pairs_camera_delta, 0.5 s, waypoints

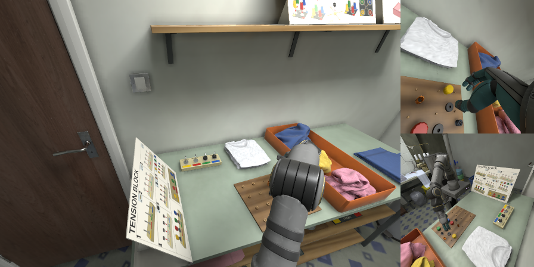R 400 159 781, 0 83 56, 32 -53 79, 33, tips 12 17 104, 20 62 105, 6 62 105. Base. Camera 1481, 0 -83 -56

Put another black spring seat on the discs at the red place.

position x=+24 y=+52 z=+25 rotation rx=-0.1 ry=+2.5 rz=+1.4 grip=+1 thumb thumb_x=+0 thumb_y=+0 thumb_z=+0 index index_x=+0 index_y=+0 index_z=+0 middle middle_x=+0 middle_y=+0 middle_z=+0
